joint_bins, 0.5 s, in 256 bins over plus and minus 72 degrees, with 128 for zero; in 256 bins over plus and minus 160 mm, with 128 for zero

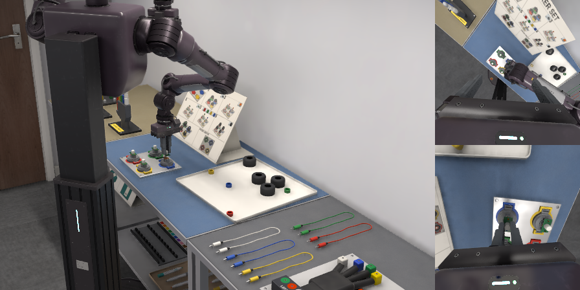R joints 49 28 -86 93 -74 -36 87, 360 -78 71, -1 0 -100, -88 48 1, 12. L joints 153 -5 -130 95 -36 58 -164, 440 -49 501, 0 0 -100, 0 -100 0, 110. Torso joints 856. Base. Camera -1547 -992 971, 87 32 -38, 34 -94 0

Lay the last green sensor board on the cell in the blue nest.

127 128 127 127 132 127 124 0 128 128 128 128 128 128 128 255 128 128 128 128
